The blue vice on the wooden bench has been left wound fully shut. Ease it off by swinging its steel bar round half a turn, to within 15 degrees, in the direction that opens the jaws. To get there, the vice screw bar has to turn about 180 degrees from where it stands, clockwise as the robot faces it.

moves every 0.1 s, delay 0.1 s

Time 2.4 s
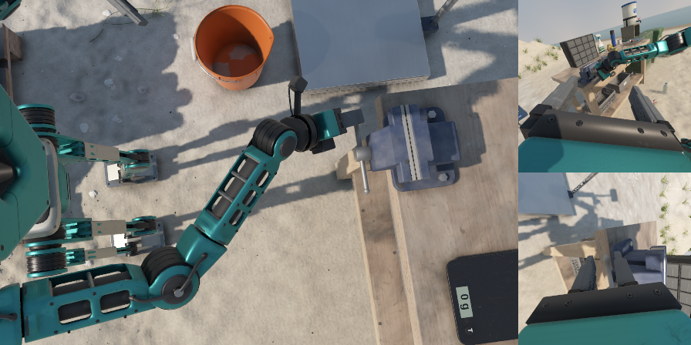C583 R553728302575559529559420508034e466694228 L462683343574507433436540434094e366725367

R509507502e501493511
hold
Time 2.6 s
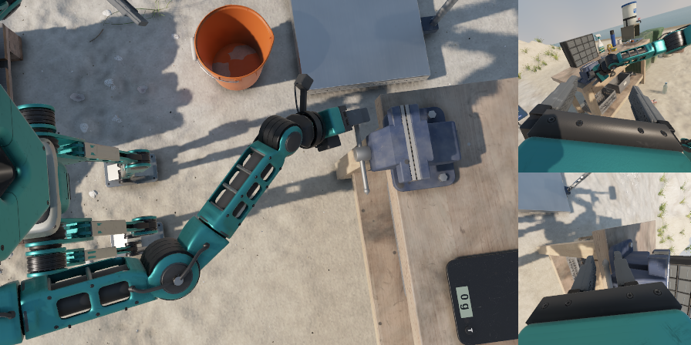C583 R555730303576559529559420508034e466692231 L462683343574507433436540434094e366725367

hold
hold
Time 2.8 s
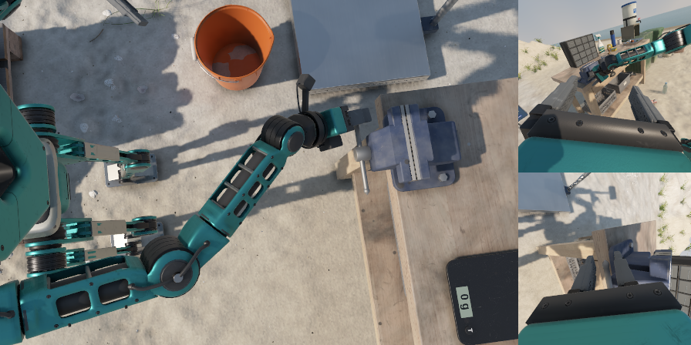C583 R555730303576559529559420508034e466692231 L462683343574507433436540434094e366725367

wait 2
R501498500501501500465
R501497500502502501500
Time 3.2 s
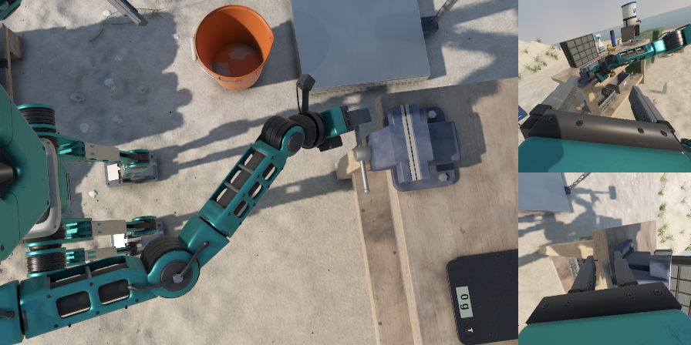C583 R555729303576559529559420508034e466692231 L462683343574507433436540434094e366725367

R501496500503503501500e503494499
R500494499505504502500e504493497
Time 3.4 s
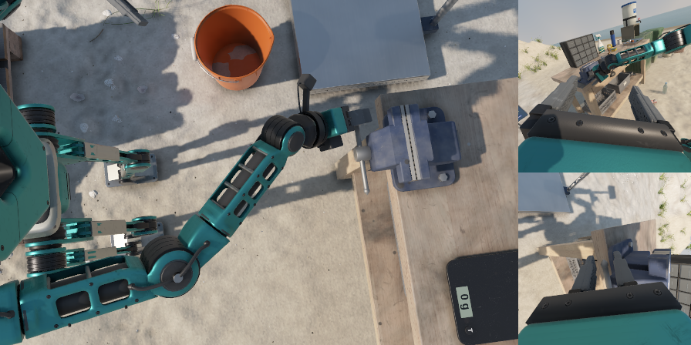C583 R556729303576559529560420505024e467691231 L462683343574507433436540434094e366725367

R500490498509507503500e505492495
R501485497513510504500e506488493
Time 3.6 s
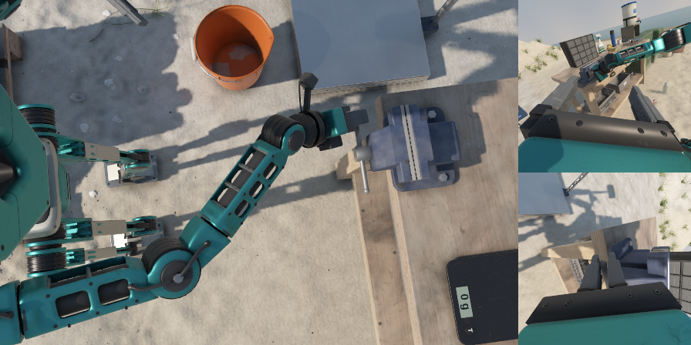C583 R555727303576559529562421499012e468690229 L462683343574507433436540434094e366725367

R502485495514511505500e506489492
R502485494514512505500e505490493
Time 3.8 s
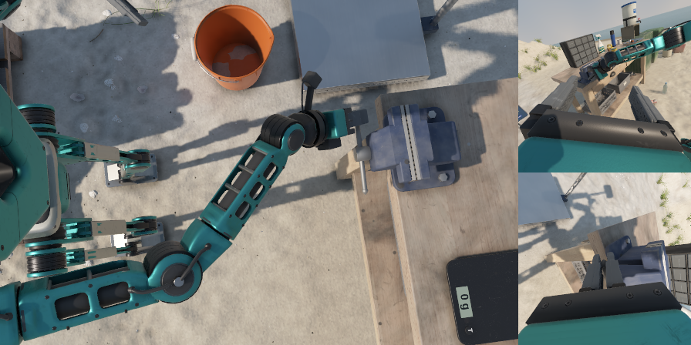C583 R555724302576559529564424486012e469687228 L462683343574507433436540434094e366725367

R502486492514512506500e504491491
R502486491515512506500e503495491
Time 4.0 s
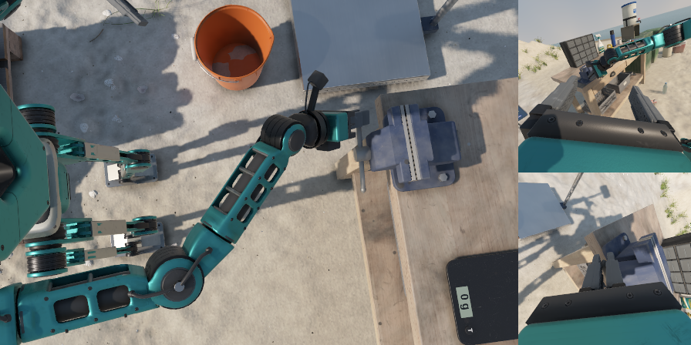C583 R555721301576559529565429473012e470685226 L462683343574507433436540434094e366725367

R502488490515512505500
R502489489515512505500
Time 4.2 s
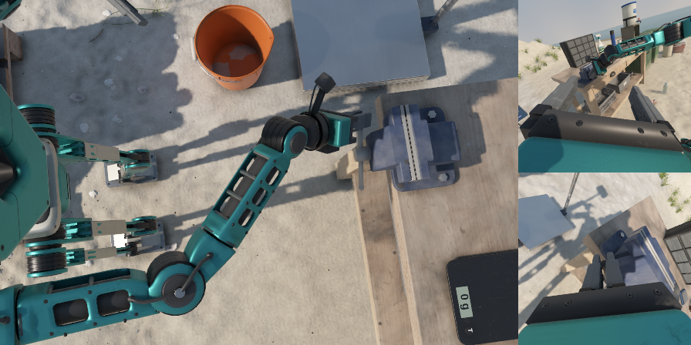C583 R556718299575559529565436459012e470685223 L462683343574507433436540434094e366725367

R502491488514512505500
R502492488514512505500
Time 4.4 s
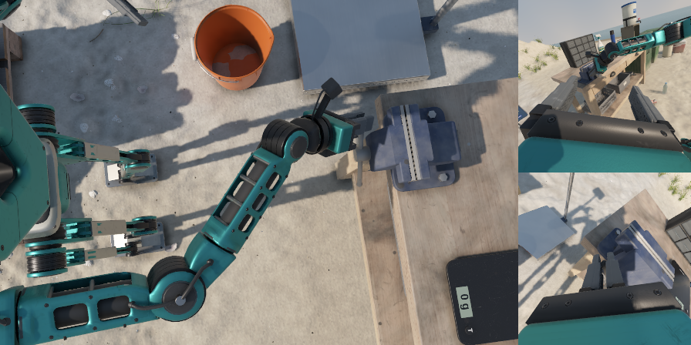C583 R556716297576558529564444447012e470686221 L462683343574507433436540434094e366725367

R502493488514512506500
R502494487514512506500
